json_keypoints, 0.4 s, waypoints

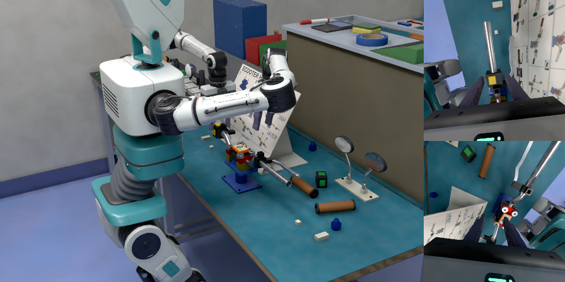R 434 -97 240, -7 24 -97, -97 -26 0, 51. L 369 119 173, 0 2 -100, 100 0 0, 61. Base. Camera -406 -1523 930, 37 83 -41, 90 -43 -5
{"right": {"points": [442.2, -126.0, 356.1, 468.4, -88.1, 239.7, 399.5, -106.7, 240.0]}, "left": {"points": [369.3, 116.7, 293.0, 409.9, 118.9, 173.0, 328.8, 119.1, 173.0]}, "base": [0.0, 0.0, 0.000]}

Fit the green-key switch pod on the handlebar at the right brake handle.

{"right": {"points": [476.6, -143.0, 330.9, 508.0, -103.1, 213.2, 425.1, -138.2, 213.6]}, "left": {"points": [367.7, 126.1, 330.9, 408.9, 127.5, 211.2, 327.8, 125.3, 210.7]}}
